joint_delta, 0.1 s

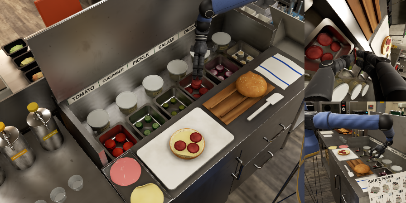R joints 97 66 -119 92 -53 43 19, 688 -425 165, -14 67 -73, -15 71 69, 2, tips 0 -13 177, 15 12 178, -15 11 178. Torso joints 787. Base. Camera 379 702 1369, 30 -57 -77, -92 -39 -7

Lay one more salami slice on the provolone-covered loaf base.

R524493511514470519498498t500501499i500499500m500500499 T502 B500500500
